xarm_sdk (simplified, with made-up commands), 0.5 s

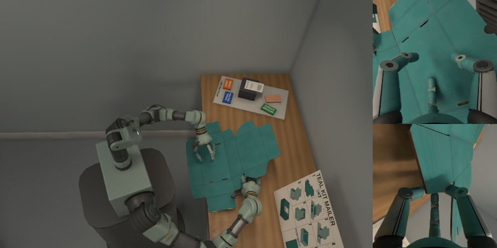R 609 -124 919, 44 73 -52, 26 45 85, 10, tips 0 -14 147, 11 3 145, -12 7 146. L 463 79 887, 2 -70 -72, -91 28 -30, 71, tips 0 45 147, 39 -22 147, -29 -27 144. Base. Camera 66 -613 2356, 20 53 -82, 93 -36 0
right.set_servo_cartesian([609.0, -124.0, 919.0, 121.3, 0.4, 149.0])
right.set_gripper_position(58)
right.move_thumb(0.0, -14.0, 146.7)
right.move_index(10.5, 2.7, 145.4)
right.move_middle(-12.0, 6.5, 146.3)
left.set_servo_cartesian([462.6, 78.7, 887.3, -157.0, -38.9, -122.1])
left.set_gripper_position(423)
left.move_thumb(0.0, 45.4, 146.9)
left.move_index(38.9, -22.4, 146.7)
left.move_middle(-29.2, -27.1, 144.4)
base.move(0.0, 0.0, 0.0)

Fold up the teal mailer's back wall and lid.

right.set_servo_cartesian([570.4, -93.2, 936.3, 123.7, 0.0, 163.9])
right.set_gripper_position(92)
right.move_thumb(0.0, -14.5, 146.4)
right.move_index(15.0, 13.4, 148.3)
right.move_middle(-12.2, 6.6, 146.4)
left.set_servo_cartesian([460.9, 74.7, 876.3, -161.4, -40.3, -119.9])
left.set_gripper_position(491)
left.move_thumb(0.0, 45.0, 146.9)
left.move_index(39.1, -22.9, 146.6)
left.move_middle(-53.0, -21.5, 147.7)
base.move(0.1, -0.1, -0.1)
